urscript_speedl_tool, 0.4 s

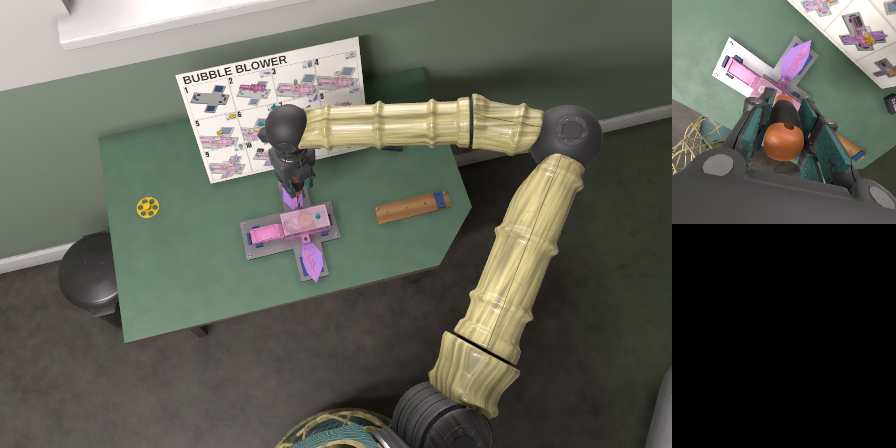R -91 1191 543, 0 100 0, 84 0 54, 30. Base. Camera 2141, 0 94 35, 100 0 0

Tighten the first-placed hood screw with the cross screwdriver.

speedl(in_tool([0.006, 0.005, 0.001, 0.00, 0.00, -1.89]), a=5)
rq_move(209)
set_base([0.000, 0.000, 0.000])
